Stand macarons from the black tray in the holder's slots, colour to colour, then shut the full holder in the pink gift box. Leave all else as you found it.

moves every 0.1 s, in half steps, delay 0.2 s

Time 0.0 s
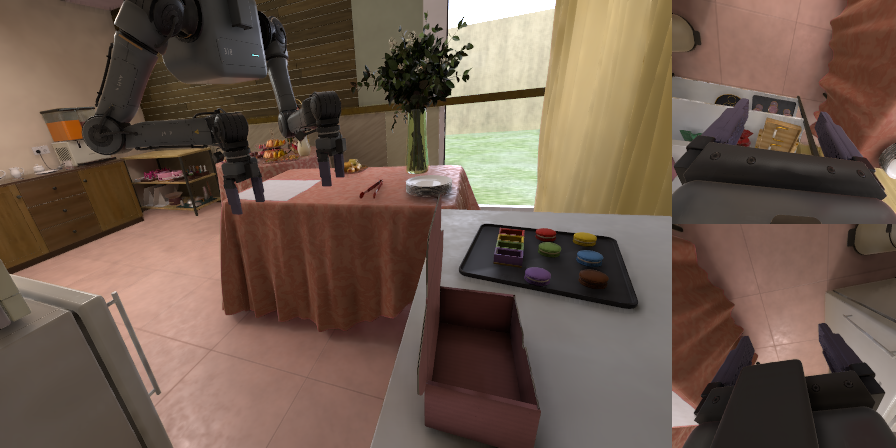C522 R431563455500600500462500407094e348505458 L492556479500600500538500593094e454515561

hold
L504498505500500497500
L509496514498500493500
L520494530495502486500
L532492544496504479500
L542488557493504472500
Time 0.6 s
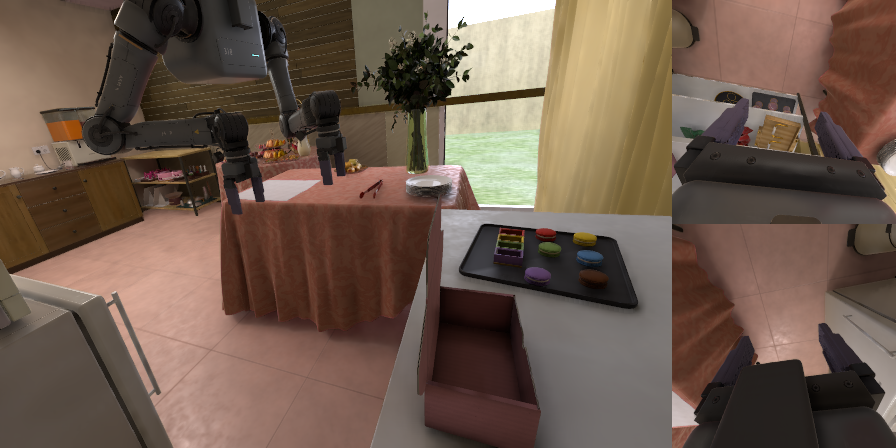C522 R431563455500600500462500407094e348505458 L494556483506600498538500592094e455516566

L548482566492504467500
L550480573492506467500
L555478574492508467500
L555476574495510466500
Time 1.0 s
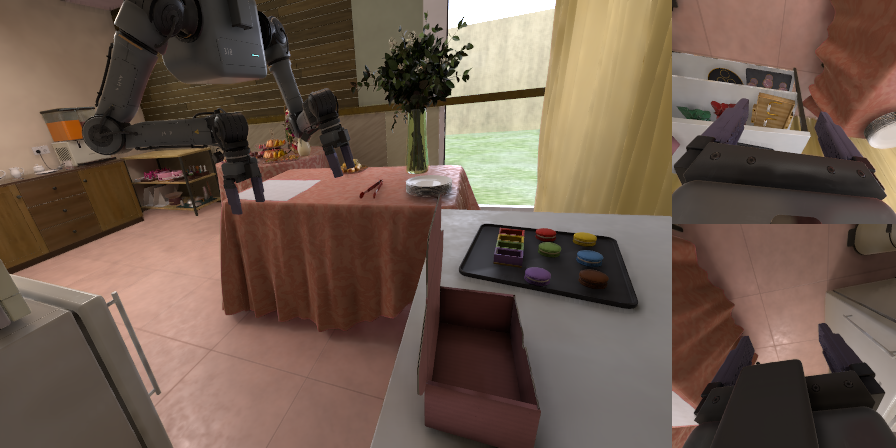C522 R431563455500600500462500407094e348505459 L504552497529595492541495591094e464517587

L557474578495510466500
L557472578496512469500
L557470578497512470500
L558468576496514472500
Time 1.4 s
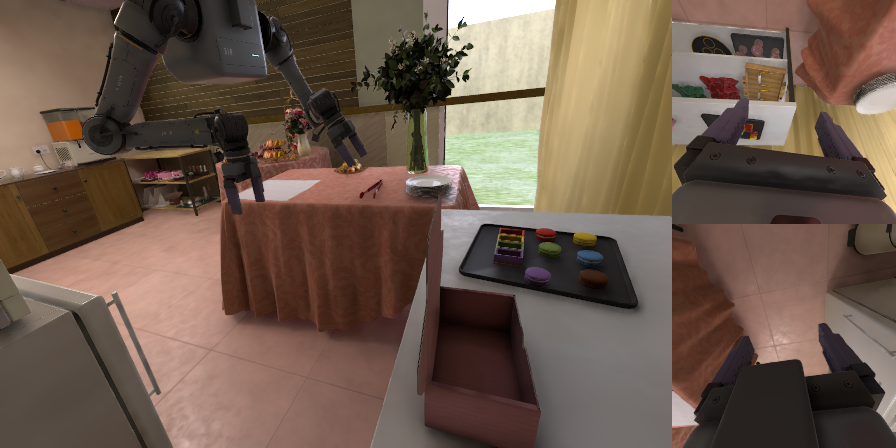C522 R431563455500600500462500407094e348505459 L516546514551585485546488588094e479507612

L559464574498516473500
L556464575499516474500
L556464575500516477500
L555464574500518480500
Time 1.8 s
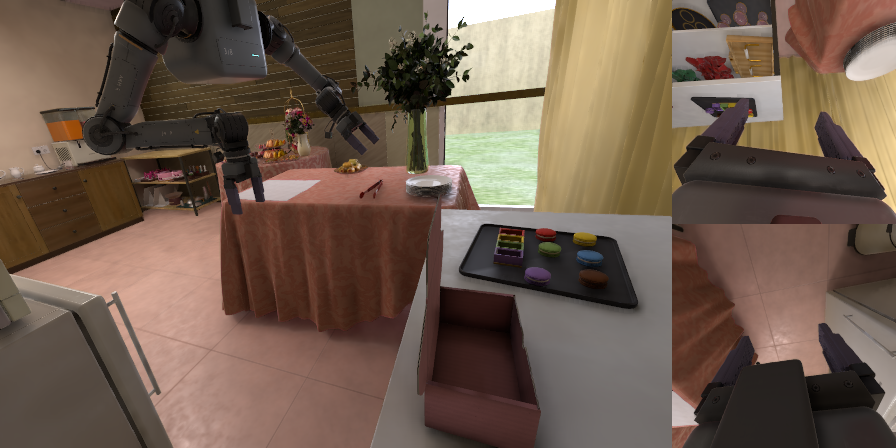C522 R431563455500600500462500407094e348505459 L529538530565572476553479582094e496481632

L552464571500520483500
L553458570499522484500
L554456568500524487500
L554456565500526490500
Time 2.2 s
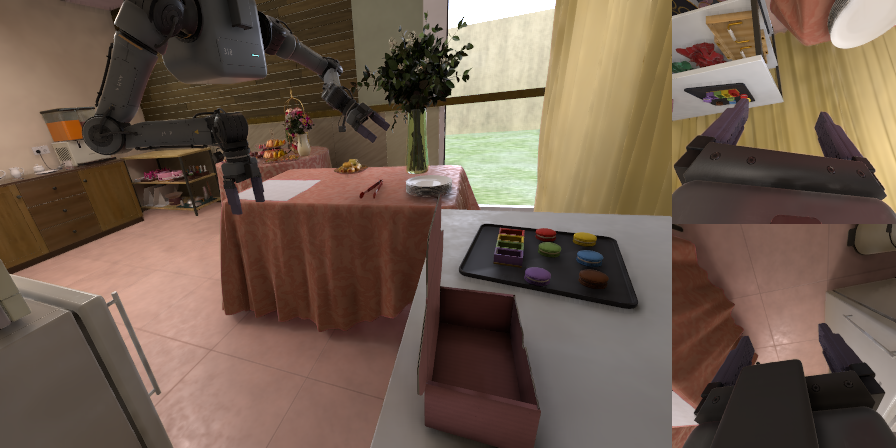C522 R431563455500600500462500407094e348505459 L541530546570562466561471574094e492462648

L555454564499526492500
L553454562499526494500
L553452560498528496500
L552450557497530500500
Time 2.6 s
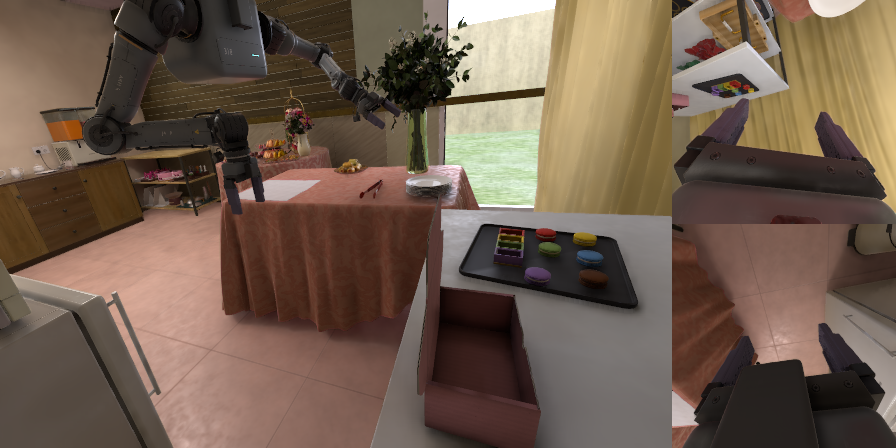C522 R431563455500600500462500407094e348505459 L553519561566558452572467561094e483444659

L551448556496532502500
L548448553495534506500
L544448551494534508500
L542448544493530510500
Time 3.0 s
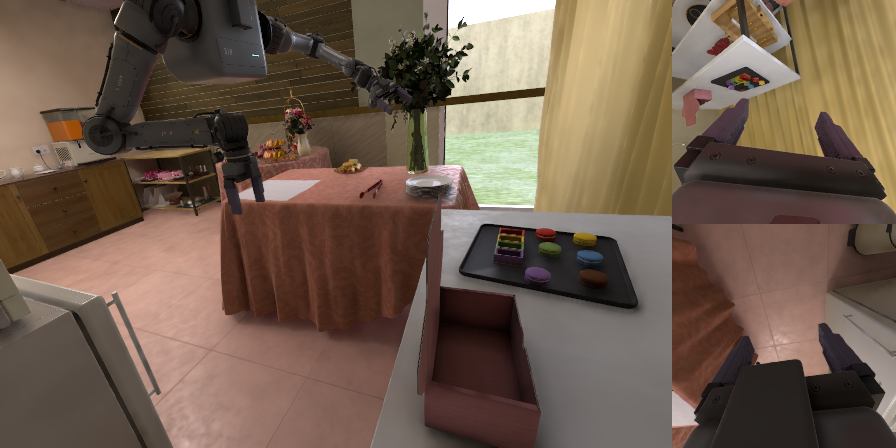C522 R431563455500600500462500407094e348505459 L566507575549557434587471540094e477435663

L537454538494528511500
L527466528496522509500
L517478518495514506500
L508488509498508503500
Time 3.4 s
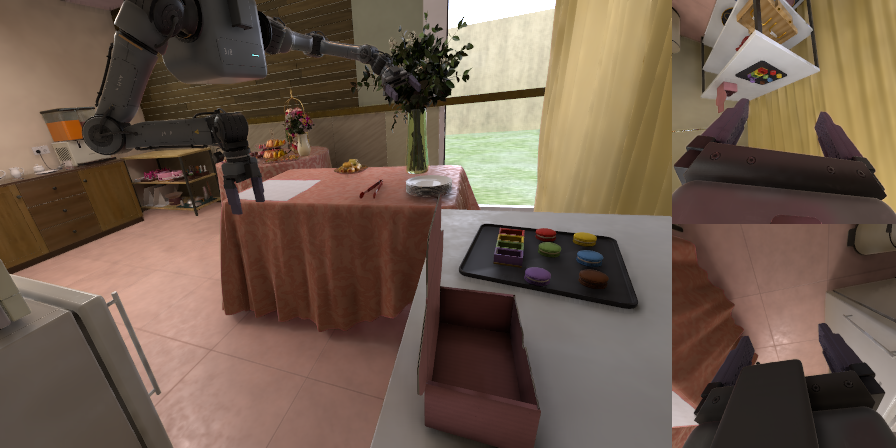C522 R431563455500600500462500407094e348505458 L573498583532557424595478524094e480436662

hold
hold
hold
B500500499
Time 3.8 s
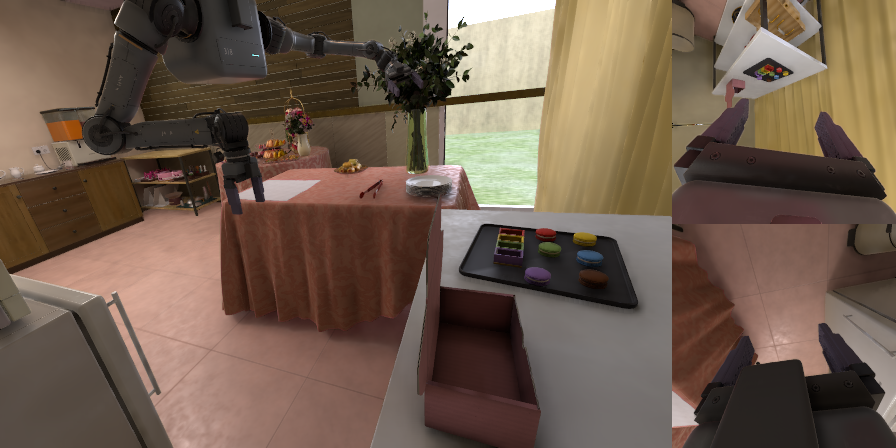C522 R431563455500600500462500407094e348505458 L574497583530557423595479522094e481437661

B502500495
B506501486
B509501476
B513501467
B516501459
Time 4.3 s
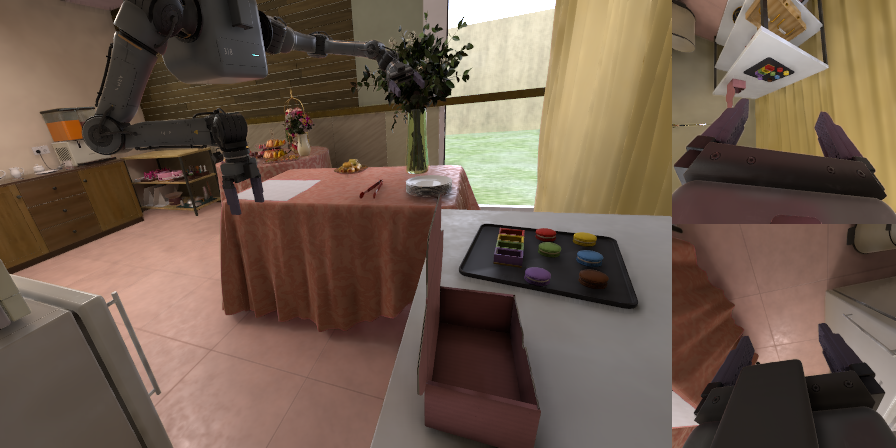C522 R430563454500600500460500409094e347505460 L576497578528557422596479519094e488437657

B519502452
B522502445
B525502438
B527502432
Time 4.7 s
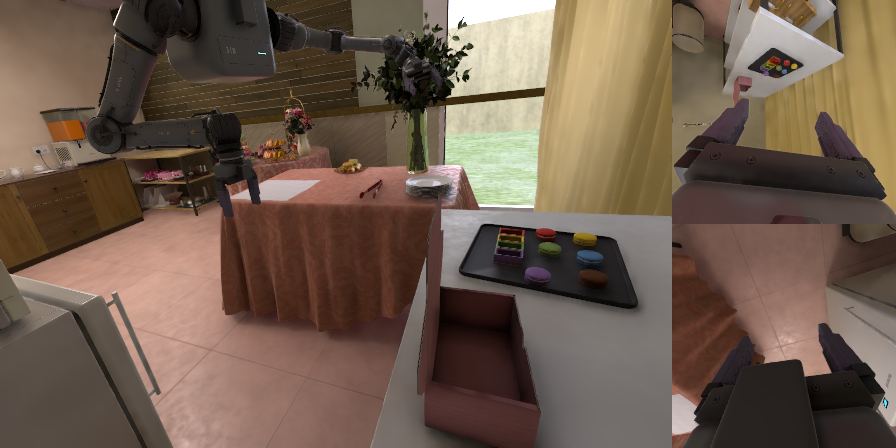C522 R426563449500600500446500416094e346505468 L590497549515557419598479504094e514437642

B528502427
B530502425
B531502422
B531501421
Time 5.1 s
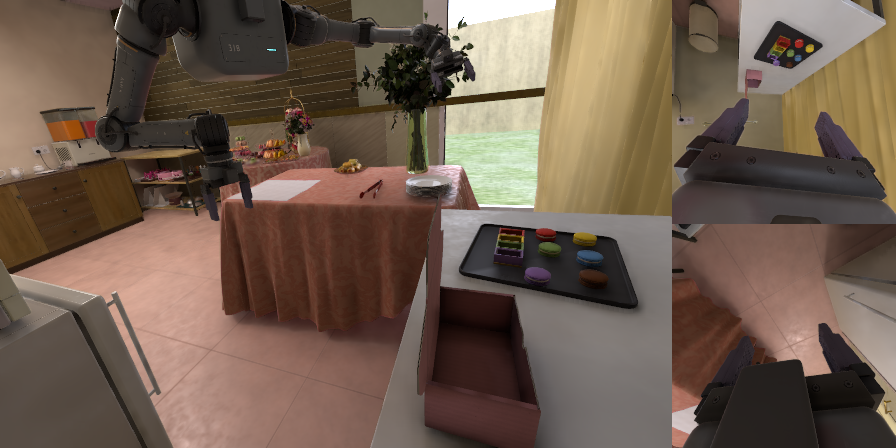C522 R419563443500600500429500430094e345505479 L601497504497557418596479482094e547437611

B531501420
B531502421
B530502424
B529502427
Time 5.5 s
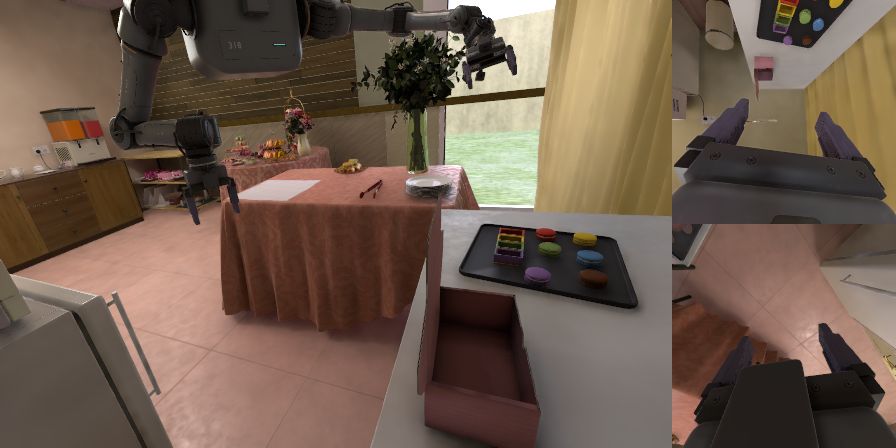C522 R411563438500600500415500447094e346505491 L601497458479557420590479462094e575437570

B528502430
B526502435
B523501441
B520501449
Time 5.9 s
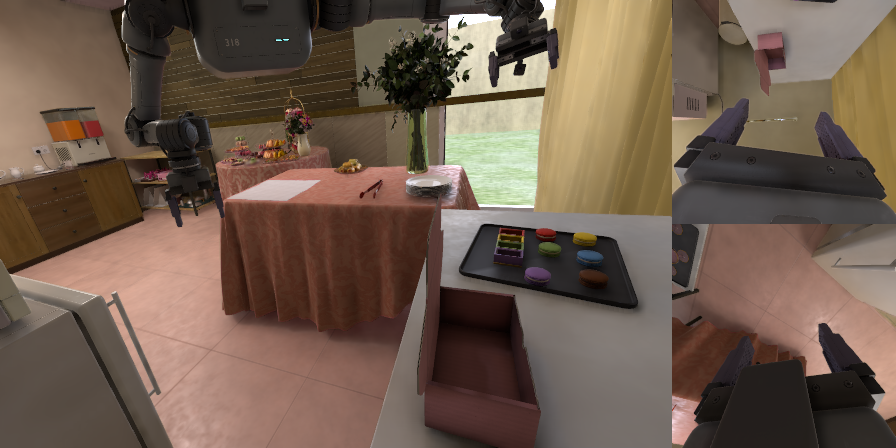C522 R402563436500600500406500467094e350505501 L592497413462557427579479443094e591437529

B517501456
B514502464
B509502472
B504503481
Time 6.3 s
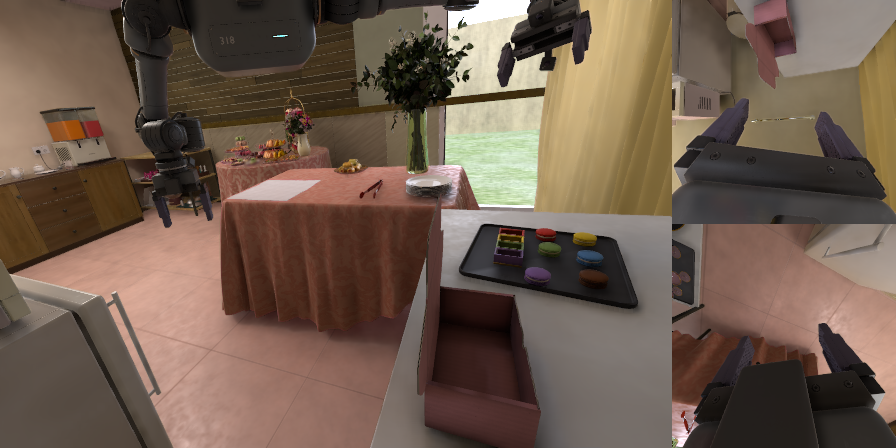C522 R395563435500600500401500483094e354505507 L579497381451557434569479430094e596437501

B501502491
hold
hold
hold
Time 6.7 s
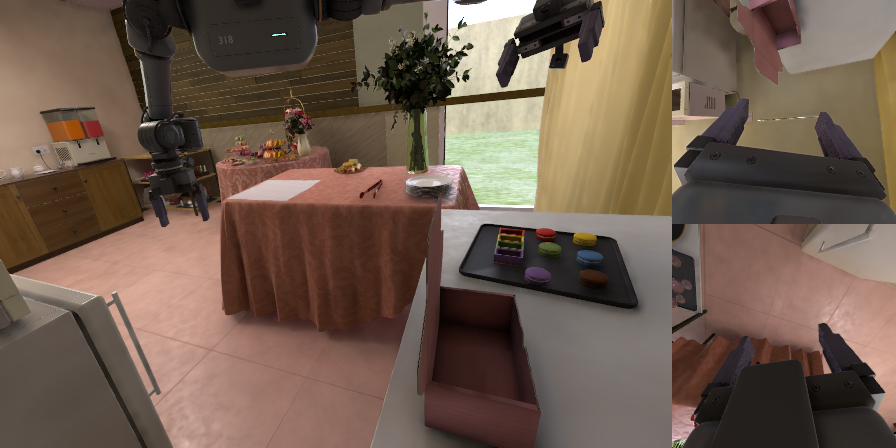C522 R394563436500600500401500487094e355505509 L576497376448557436566479428094e597437495

hold
hold
R500502500 L500502500
R500510500e500510500 L500510500e500510500
R500522500e498522499 L500522500e500522500
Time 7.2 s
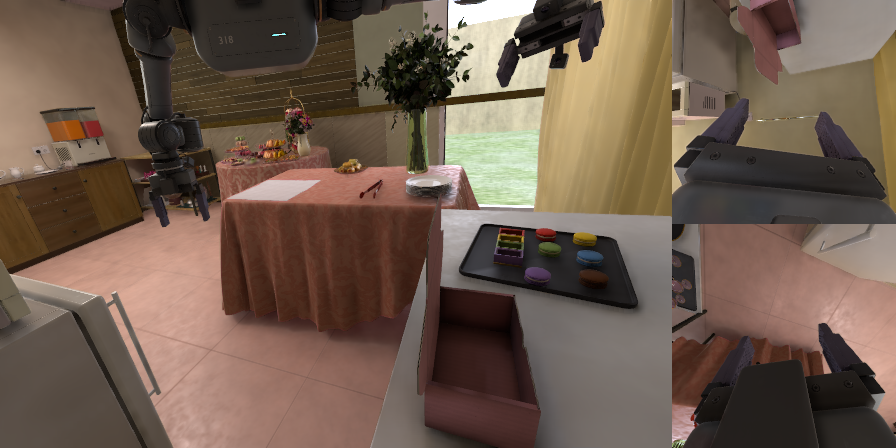C522 R393563436500600500401500487094e355505509 L576497376448557436566479428094e597437495

R500530500e497532498 L500532500e500534500
R500538500e502538501 L500538500e500538500
R500548500e511542506 L500548500e500542500
R500550500e515544506 L500548500e500542497
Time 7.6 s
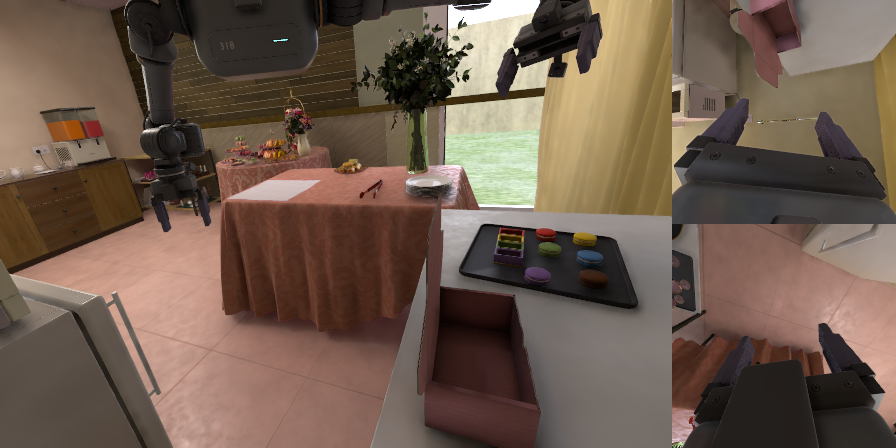C522 R393570436500600500401500487094e356511509 L576504376448557436566479428094e597444495

R500544500e505540504 L500542500e500540500
R497538500e497538500 L500538500e500540500
R497538500e497540500 L500540500e500540500
R500540500e500542500 L500542500e500540500
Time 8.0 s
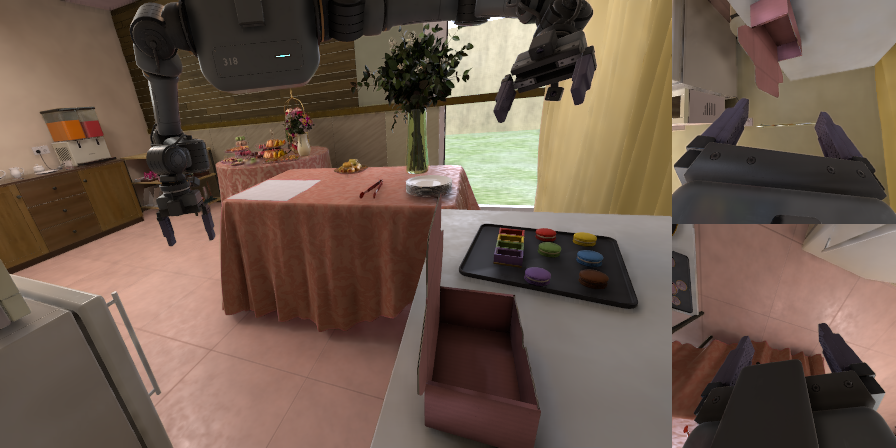C522 R393580436500600500401500487094e358521510 L576513376448557436566479428094e597453494

R503542500e500542500 L500540500e500540500
R500542500e501542498 L500542500e500542500
R500540500e498540499 L500540500e500540500
R500540500e500540500 L500542500e500540500
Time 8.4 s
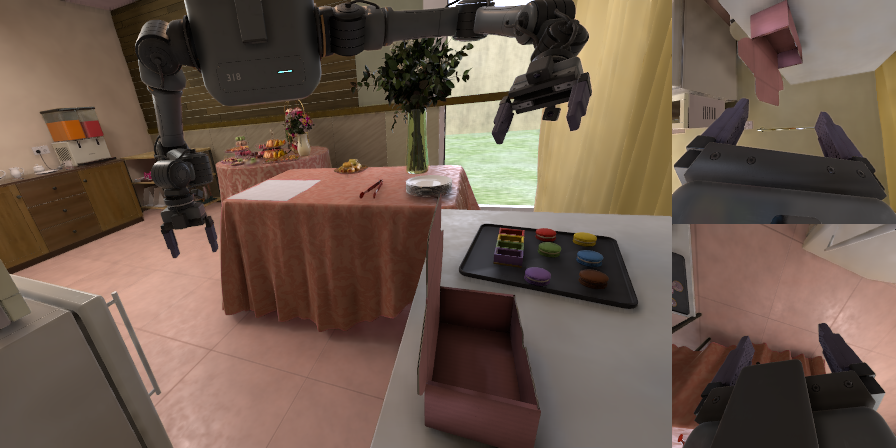C522 R394588436500600500401500487094e358530510 L576522376448557436566479428094e597462494

R500538500e498540499 L500536500e500540500
R500538500e498540499 L500538500e500540500
R500540500e500540500 L500540500e500540500
R500540500e500540500 L500540500e500540500
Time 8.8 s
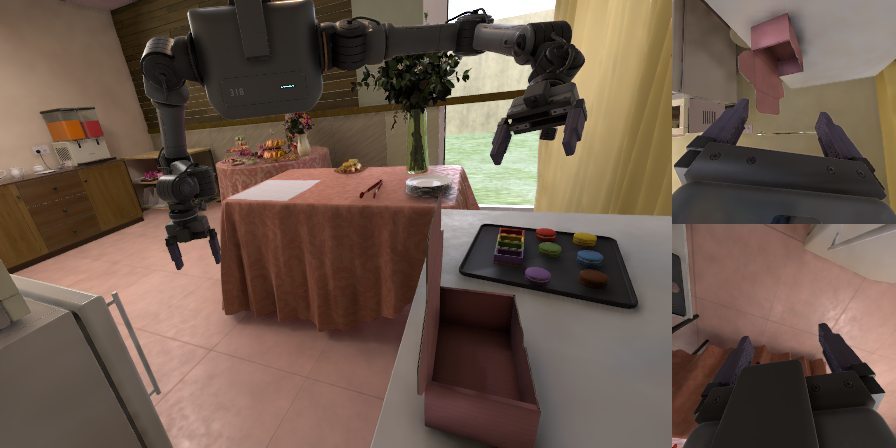C522 R394597436500600500401500487094e358539510 L576531376448557436566479428094e597471494

R500540500e502540501 L500540500e500540500
R500538500e498540499 L500538500e500540500
R500540500e498540499 L500538500e500540500
R498540499e500540500 L500542500e500540500
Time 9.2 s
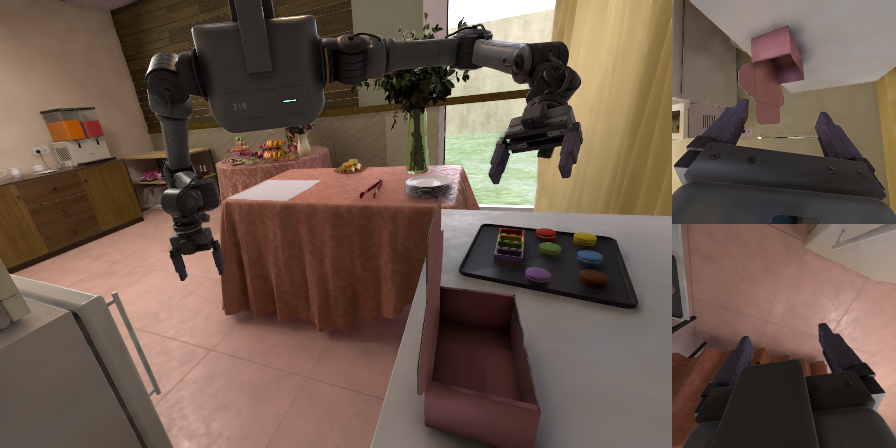C522 R394606436500600500401500487094e358548510 L576540376448557436566479428094e597480494

R500540500e500540500 L500540500e500540500
R500534500e491538496 L500532500e499538502
R500524500e479532492 L500524500e500534503
R500514500e486520495 L500514500e500520503
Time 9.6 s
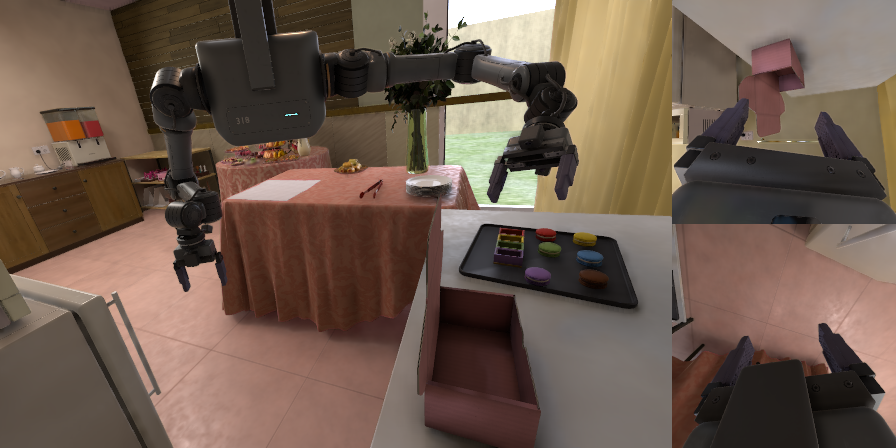C522 R394616436500600500401500487094e357557510 L576549376448557436566479428094e597489495

hold
hold
hold
hold
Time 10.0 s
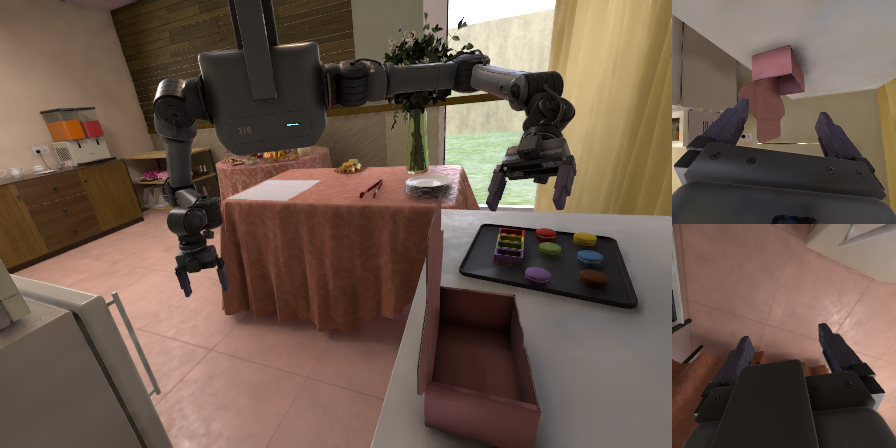C522 R394617436500600500401500487094e355559509 L576551376448557436566479428094e597491495

hold
L504510501503498500500
R500500500 L511520506507496498460
L520536510514494495500
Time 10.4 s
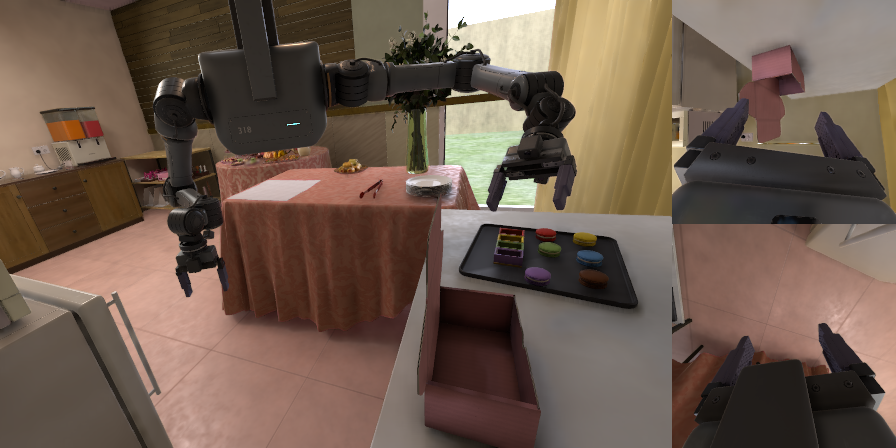C522 R393617436500600500401500487094e355559509 L576552376449557436567480428094e597491495

L528550513520492493500
L532562514526490492500
L537570518529488492500
L538572519529486492500
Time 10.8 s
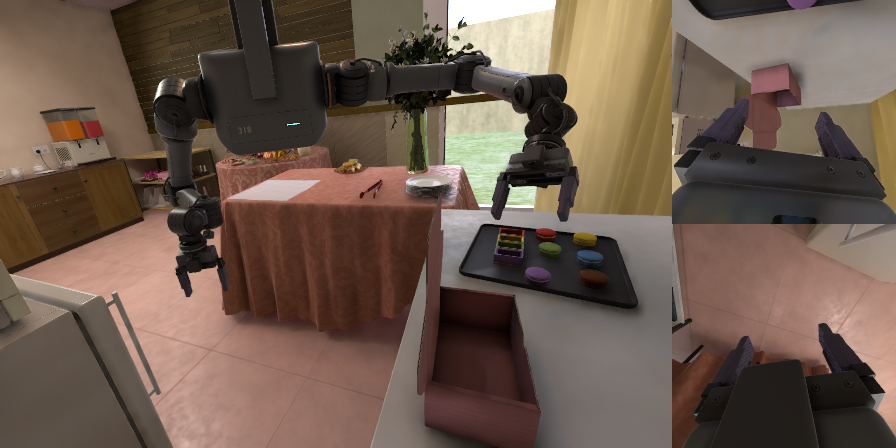C522 R393617436500600500401500487094e355559509 L582562379455568442570487430077e597494491

L537570520529488492500
L534564518526490492500
L529552514523490492500
L522538511518492493500
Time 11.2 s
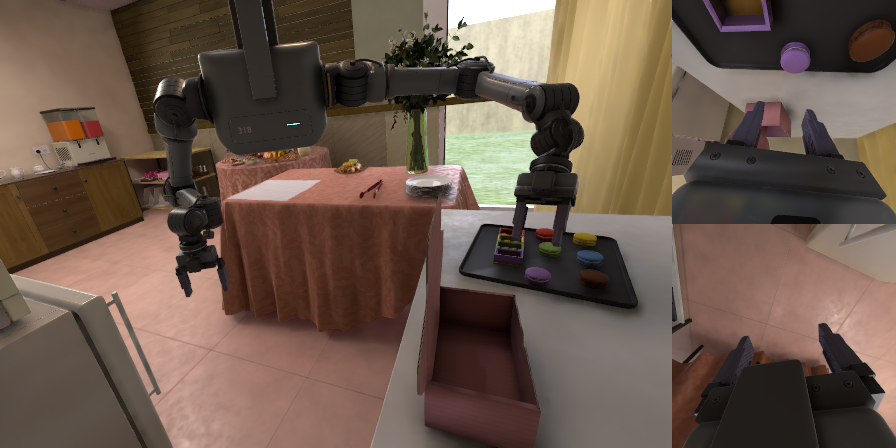C522 R393617436500600500401500487094e355559509 L589575383463580453575496434054e596498485

L512524507511496496500
L506512502504498498500
hold
L502500501
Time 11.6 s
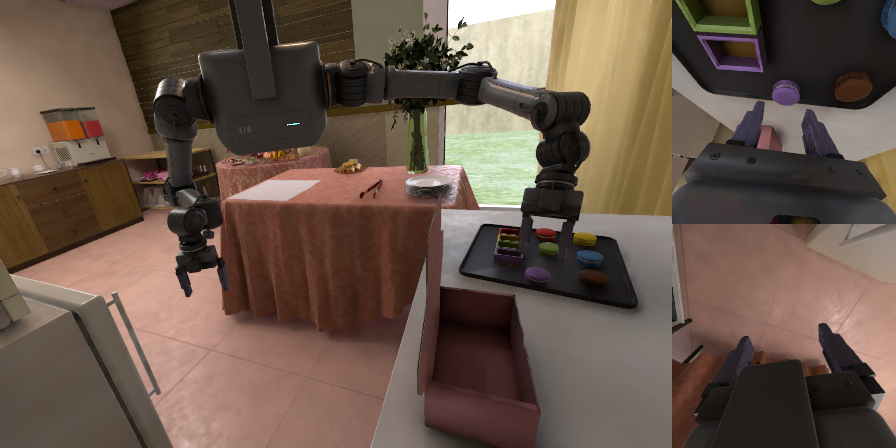C522 R393617436500600500401500487094e355559509 L593583384469586461578500438054e596500481

hold
hold
L500508500
L500518500
L499528502
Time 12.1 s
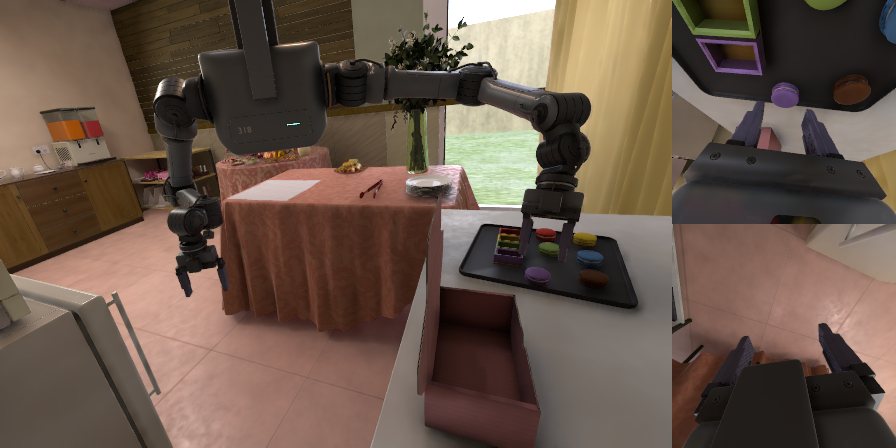C522 R393617436500600500401500487094e355559509 L593584385469587461578500438054e596500481

L499534502
L500534500
L500528500
L500520500
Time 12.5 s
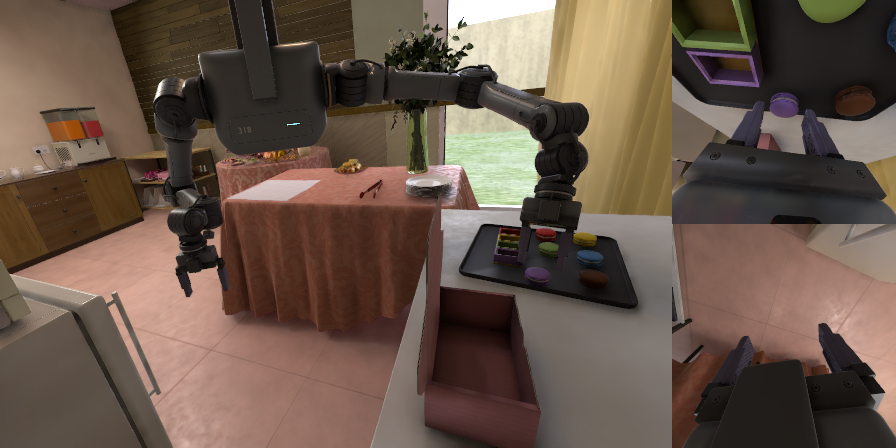C522 R393617436500600500401500487094e355559509 L593590385469586461578500438054e595503480

L500510500
hold
hold
L500500500500500500489
